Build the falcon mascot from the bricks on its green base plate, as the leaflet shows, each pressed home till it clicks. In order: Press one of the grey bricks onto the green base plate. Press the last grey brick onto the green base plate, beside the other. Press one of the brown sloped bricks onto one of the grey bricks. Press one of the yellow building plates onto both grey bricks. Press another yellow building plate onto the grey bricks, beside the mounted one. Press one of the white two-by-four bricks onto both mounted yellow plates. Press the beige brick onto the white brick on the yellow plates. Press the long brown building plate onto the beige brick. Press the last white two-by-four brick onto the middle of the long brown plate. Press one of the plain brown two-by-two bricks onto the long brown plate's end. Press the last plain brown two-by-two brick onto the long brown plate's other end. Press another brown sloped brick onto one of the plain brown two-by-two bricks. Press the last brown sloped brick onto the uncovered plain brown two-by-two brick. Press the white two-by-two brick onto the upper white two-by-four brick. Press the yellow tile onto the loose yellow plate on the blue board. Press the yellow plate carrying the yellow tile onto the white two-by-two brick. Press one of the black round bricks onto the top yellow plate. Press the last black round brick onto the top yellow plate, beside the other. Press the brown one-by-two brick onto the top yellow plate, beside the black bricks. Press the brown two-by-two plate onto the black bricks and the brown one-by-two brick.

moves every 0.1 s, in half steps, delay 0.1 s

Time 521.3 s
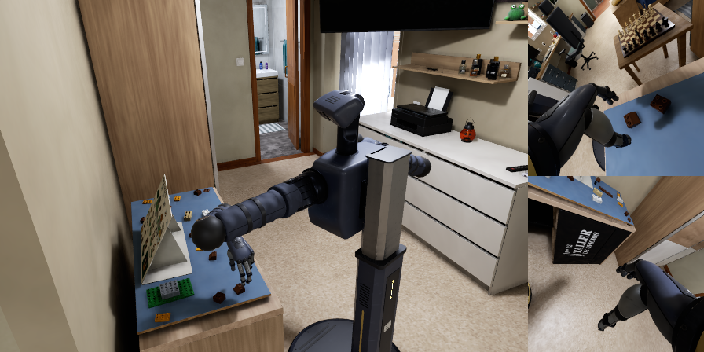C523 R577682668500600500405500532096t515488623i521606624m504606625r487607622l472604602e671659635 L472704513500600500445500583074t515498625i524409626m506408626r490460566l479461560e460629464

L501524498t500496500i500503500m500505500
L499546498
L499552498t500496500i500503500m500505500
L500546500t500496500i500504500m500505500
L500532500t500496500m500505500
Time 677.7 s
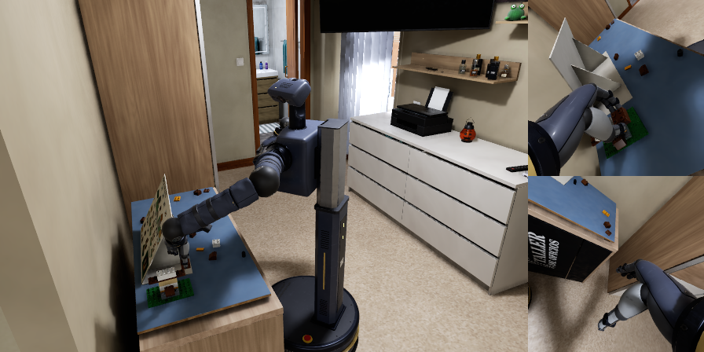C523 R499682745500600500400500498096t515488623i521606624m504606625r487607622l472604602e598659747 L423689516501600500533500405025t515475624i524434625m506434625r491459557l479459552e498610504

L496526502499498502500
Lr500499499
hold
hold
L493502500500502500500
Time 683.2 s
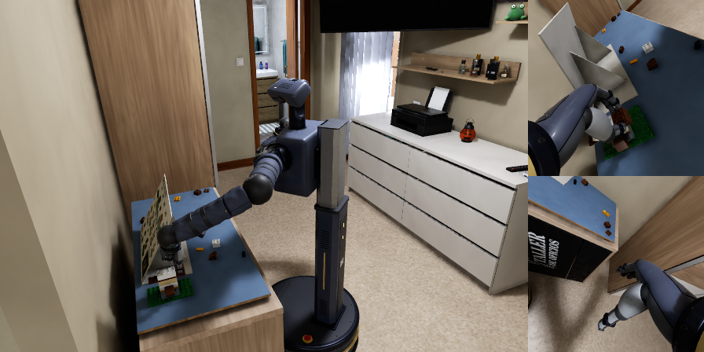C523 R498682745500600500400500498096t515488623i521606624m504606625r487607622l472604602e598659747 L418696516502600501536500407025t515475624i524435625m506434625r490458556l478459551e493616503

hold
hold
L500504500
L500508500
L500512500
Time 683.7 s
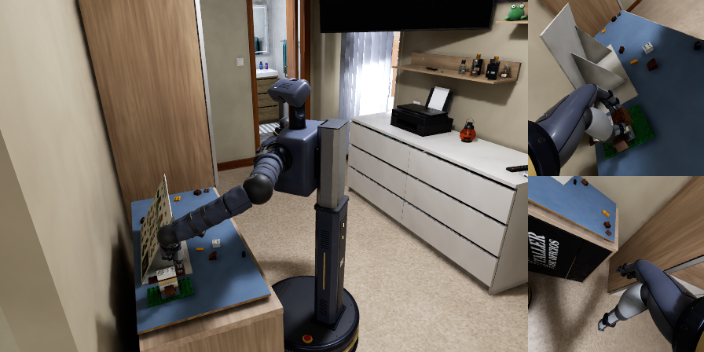C523 R499682745500600500400500498096t515488623i521606624m504606625r487607622l472604602e598659747 L418696516502600501536500407025t515475624i524435625m506434625r490458556l478459551e493616503

L500514500
L500516500
L500520500
L500518500
L500516500
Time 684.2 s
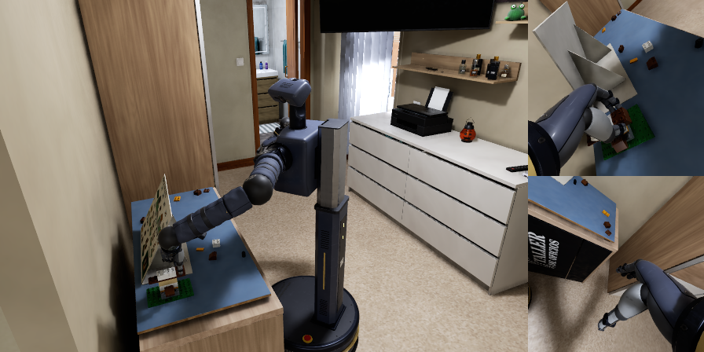C523 R499682745499600500400499498096t515488623i521606624m504606625r487607622l472604602e598659747 L418697517501600501536501407025t515475624i524435625m506435625r490458556l478459551e493617503

L500512500
L500508500
L500506500
L500504500
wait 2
L500502500t502479494i499510497m500510496
L500500500t500499500i500501500m500501500
L500498500t500501500i500499500m500499500
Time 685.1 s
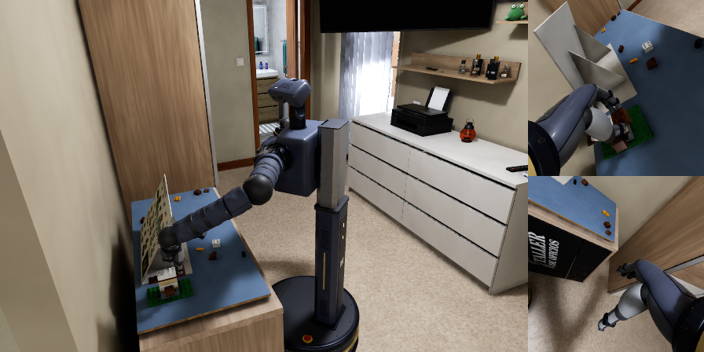C523 R499682745500600500400500498096t515488623i521606624m504606625r487607622l472604602e598659747 L418697517501600501536500407025t515475624i524435625m506435625r490458556l478459551e493616503

L500488500t500502500i500497500m500497500
L503464500t500503500i500496500m500496500
L509434501t500506500i500492500m500492500r500501502l500501502
L533406509t500512500i500486500m500486500l500501504
L557388517t500509500i500489500m500489500r500501506l500501503e576446511
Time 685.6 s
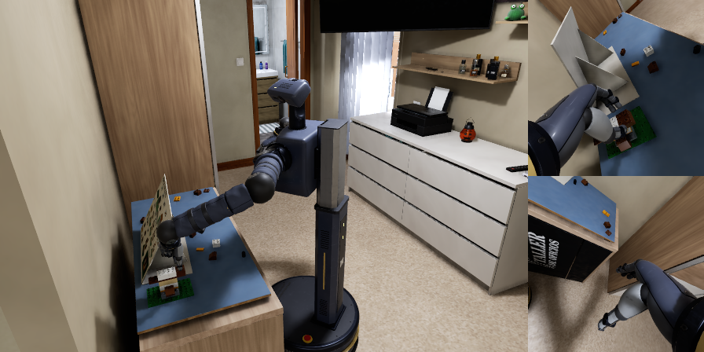C523 R498682745500600500400500498096t515488623i521606624m504606625r487607622l472604602e598659747 L419690517502600501536500407036t515480624i524429625m506429625r490458557l478459552e496614503

L582388530r500501504l501501505e599448518
L597398546e619490517
L603414566r500500502l501501504e621544514
L597428581r500500502l500500502e603584511
L575442604r500500502e559602504
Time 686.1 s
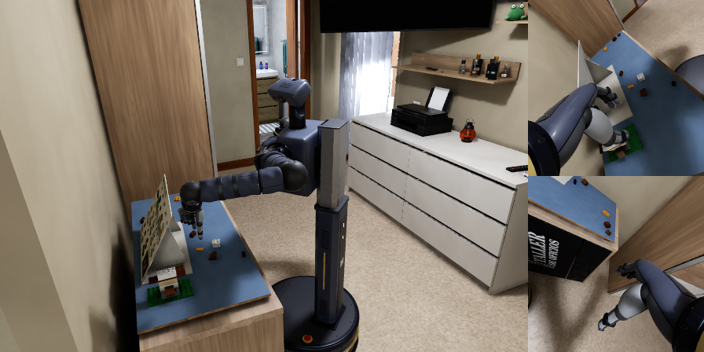C523 R499682745500600500400500498096t515488623i521606624m504606625r487607622l472604602e598659747 L441662527501600500536500407056t515489624i524418625m506418625r490460562l479461558e523609507

L545454625500500500500r500500502e506606492
L493470631r500500502e441564476
L445484626e395510468
L409496607e366464474
L392506587e357460485
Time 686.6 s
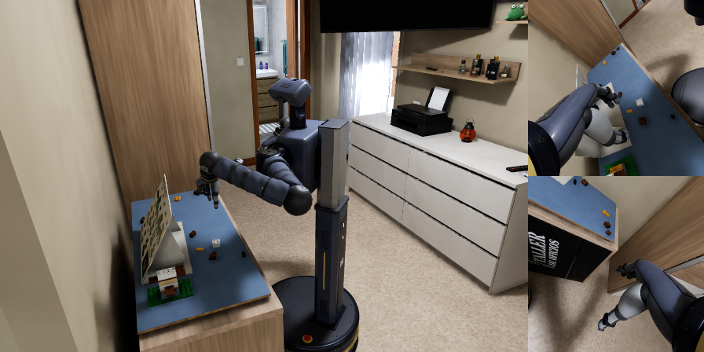C523 R499682745500600500400500498096t515488623i521606624m504606625r487607622l472604602e598659747 L446651558500600499536499407056t515489624i524418625m506418625r490460566l479461559e520627504

L394514564
L408516544502500504500
L429518525
L452518515
L474512508
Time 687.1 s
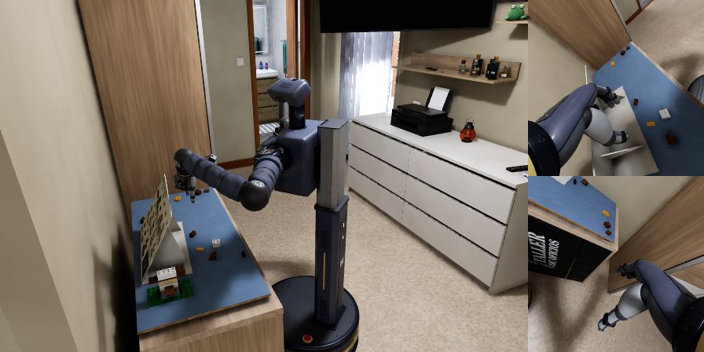C523 R498682745500600500400500498096t515488623i521606624m504606625r487607622l472604602e598659747 L422654573500600500536500407056t515489624i524418625m506418625r490460566l479461559e489621503

L490504503
hold
L500500500500500500500
B500500499
B500500489
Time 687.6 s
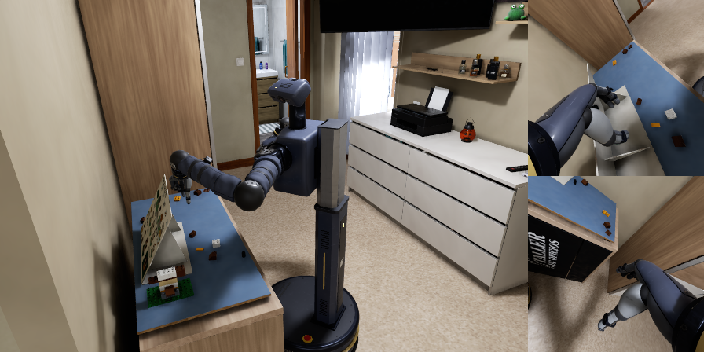C523 R499682745500600500400500498096t515488623i521606624m504606625r487607622l472604602e598659747 L419655574500600500536500407056t515489624i524418625m506418625r490460566l479461559e486621504

B500500472
R502500501 L500500503 B500500455
B500500448
B500500453
B500500467
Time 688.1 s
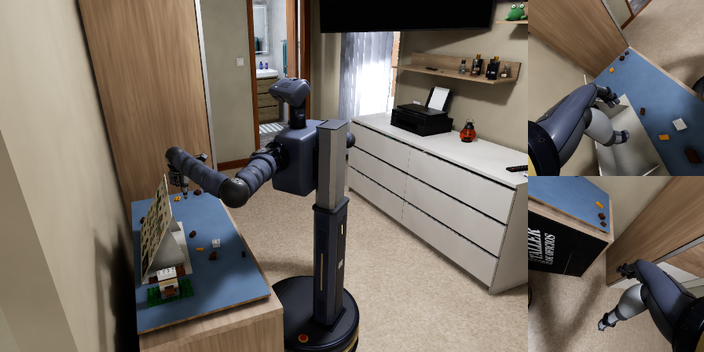C523 R513682750500600500400500509096t515488623i521606624m504606625r487607622l472604602e612659740 L413656589500600500525500403056t515489624i524418625m506418625r490460566l479461559e472621511

hold
L500500496
R498500499
hold
hold
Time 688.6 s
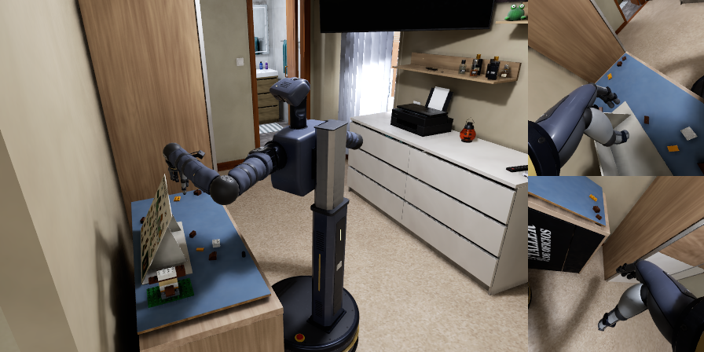C523 R520682751500600500401500515096t515488623i521606624m504606625r487607622l472604602e618659736 L411656596500600500519500402056t515489624i524418625m506418625r490460566l479461559e466621515

hold
hold
L497496534500496500500
L490492573500492500500
L483496610500488500500
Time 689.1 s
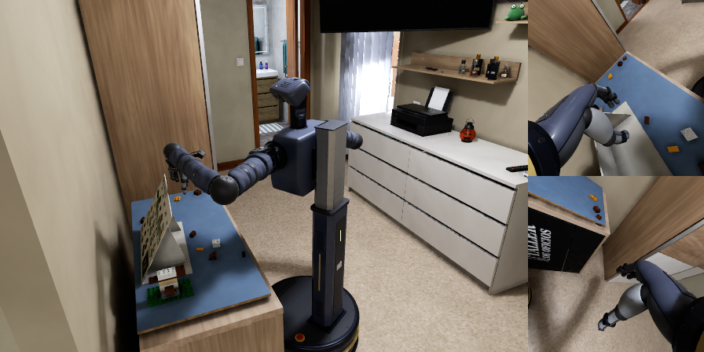C523 R520682751500600500401500515096t515488623i521606624m504606625r487607622l472604602e618659736 L411655599500600500521500402056t515489624i524418625m506418625r490460566l479461559e464622516

L481500633500482500500
L481504642500478500500
L483508643500476500500
L483512643501474503500
L482514645501472503500e406528632
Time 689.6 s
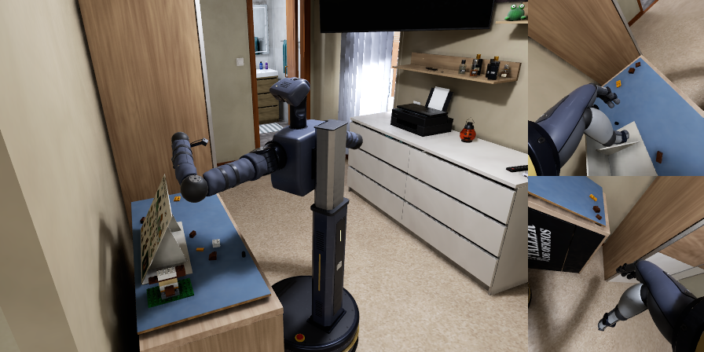C523 R520682751500600500401500515096t515488623i521606624m504606625r487607622l472604602e618659736 L407656633501600499536499407056t515489624i524418625m506418625r490460566l479461559e434629536

L480520644501470503500
L481524642501470503500
L483530639501470503500
L482538636499470502500
L483548634499470502500
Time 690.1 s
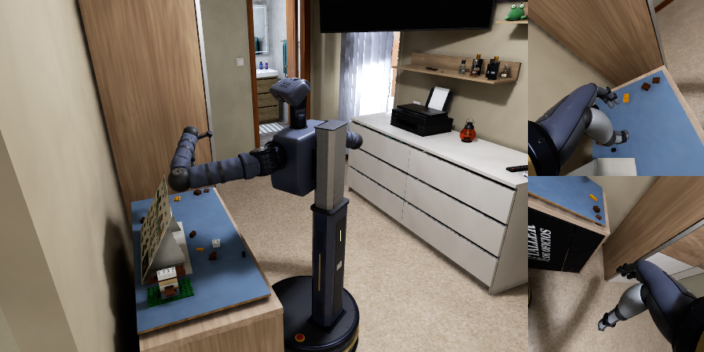C523 R520682751500600500401500515096t515488623i521606624m504606625r487607622l472604602e618659736 L402661671501600500560500420056t515489624i524418625m506418625r490460566l479461559e415636574

L482560632501470503500
L483576621501472503500e510522623
L485592606501474503500
L487606581501476503500
L489616557501480503500
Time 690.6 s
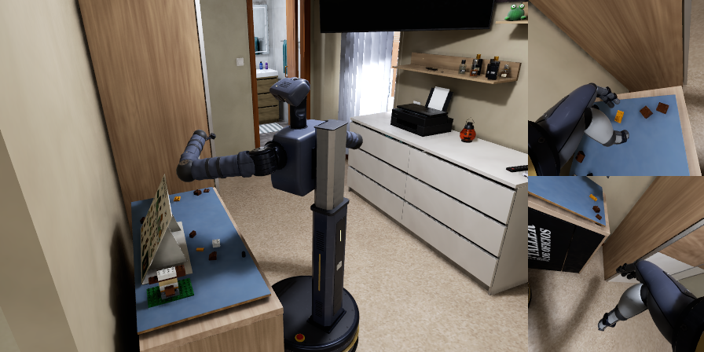C523 R520682751500600500401500515096t515488623i521606624m504606625r487607622l472604602e618659736 L398679705501600500578499438056t515489624i524418625m506418625r490460566l479461559e415642609

L493610532501484503500
L496596513500488500500
L496574503e512526508
L498554499501498503500
L499528497501498503500
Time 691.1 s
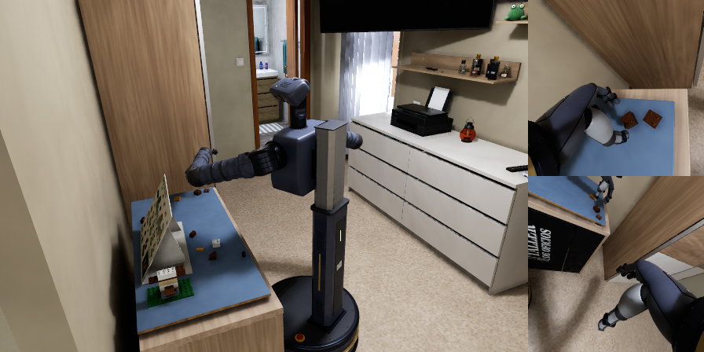C523 R520682751500600500401500515096t515488623i521606624m504606625r487607622l472604602e618659736 L396705714501600500586499448056t515489624i524418625m506418625r490460566l479461559e421654620

L499510497
hold
hold
L498514499t500495500i500504500m500504500
L499526502i500505500m500505500
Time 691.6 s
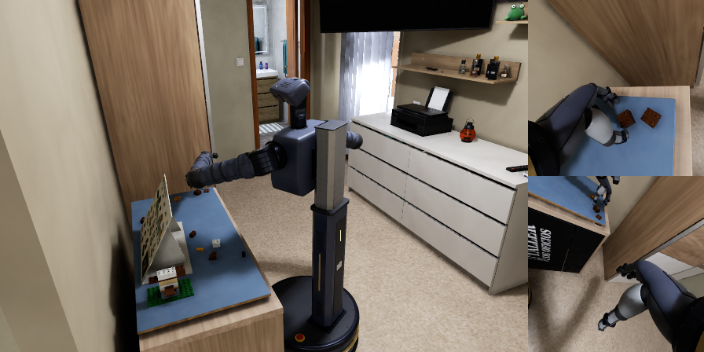C523 R520682751500600500401500515096t515488623i521606624m504606625r487607622l472604602e618659736 L396709714500600500586500449056t515489624i524418625m506418625r490460566l479461559e422655620

L500530500t500495500i500505500m500505500
L500526500t500496500i500505500m500505500
L500518500t500496500i500505500m500505500
L500510500t500496500i500505500m500505500
Lt500496500i500505500m500505500
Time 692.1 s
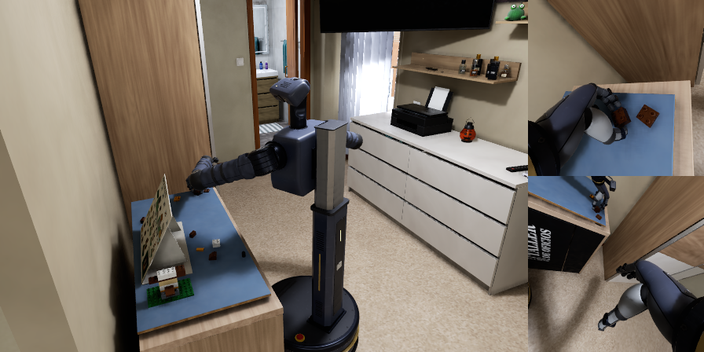C523 R520682751500600500401500515096t515488623i521606624m504606625r487607622l472604602e618659736 L396716714500600500586500449040t515482624i524427625m506427625r490460566l479461559e423658620

Lt500496500i500505500m500505500
Lt500496500i500505500m500505500
Lt500496500i500505500m500505500
Lt500495500i500505500m500505500
L500494500t500493499i499504499m500503499
L500468500t502477494i498510497m500509496r500499498l500500498
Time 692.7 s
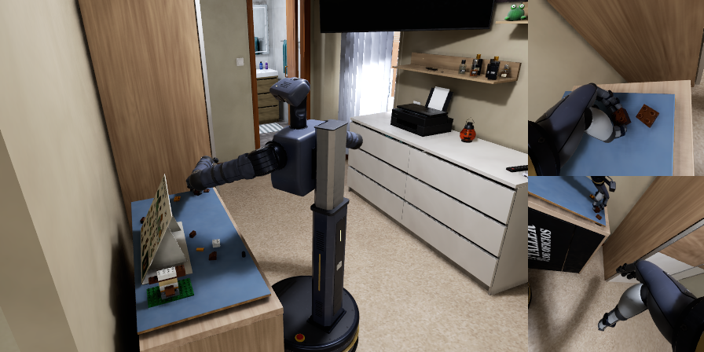C523 R520682751500600500401500515096t515488623i521606624m504606625r487607622l472604602e618659736 L396716714500600500586500449029t515478625i524434626m506434626r490460566l479461559e423659620

L497434496500502500500t504463486i497517494m499516492r500500497
L486398488500504500500t505460483i497519493m499518492r500500497l501500497e477450484
L473376478500506500500t505460482i497521492m499520491r500500497e472440475
L460370460500508500500t504460483r500500497l501499498e470438461
L449378441498508499500t504461483i498522492r500500497l500499498e472440444
